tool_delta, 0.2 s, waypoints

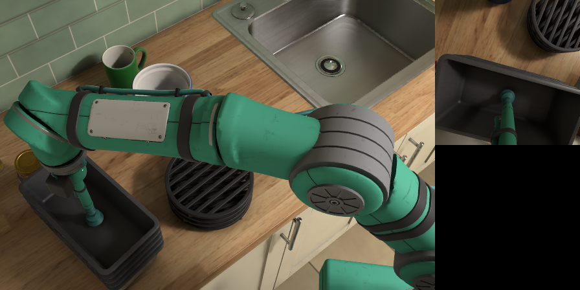R -230 816 390, 0 100 0, 95 0 -30, 40. Camera 911, 0 83 56, 100 0 0

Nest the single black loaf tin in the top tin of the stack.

R501512445521499500500
